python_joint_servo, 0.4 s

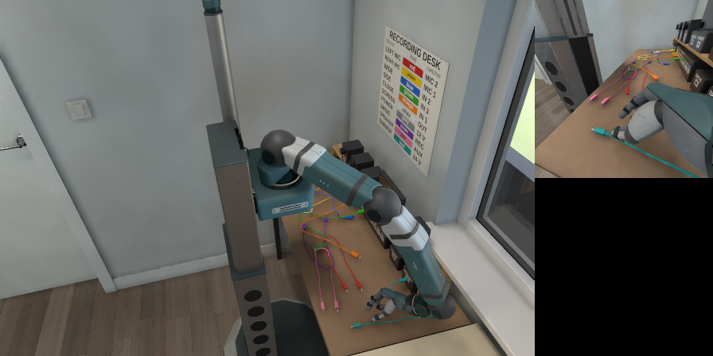R joints 48 97 53 84 -122, 266 -286 52, -69 1 -72, 2 100 0, 11, tips 15 29 125, 15 65 126, 6 43 74. Torso joints 804. Base. Camera -126 -996 1219, 11 79 -60, 97 -21 -9
arm.servo_j([0.843, 1.697, 0.932, 1.469, -2.126])
arm.gripper.move(0.011)
arm.move_thumb(0.015, 0.029, 0.125)
arm.move_index(0.015, 0.065, 0.126)
arm.move_middle(0.006, 0.043, 0.074)
torso.move(0.804)
base.move(0.000, 0.000, 0.000)

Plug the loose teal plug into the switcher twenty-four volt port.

arm.servo_j([0.859, 1.698, 0.947, 1.453, -2.128])
arm.move_thumb(0.015, 0.028, 0.125)
